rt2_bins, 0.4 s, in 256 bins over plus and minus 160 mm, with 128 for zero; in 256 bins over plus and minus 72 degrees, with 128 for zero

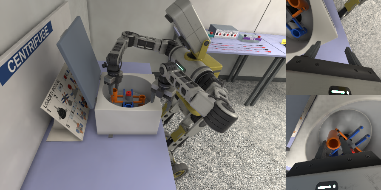R 474 -82 936, -1 -1 -100, -78 -63 1, 42. L 289 160 1002, 0 0 -100, -57 82 0, 80. Base. Camera 644 703 1585, -32 -70 -64, -94 34 10

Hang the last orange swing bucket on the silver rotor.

0 127 128 100 128 128 128 177 128 128 128 128 128 128 69 128 128 128
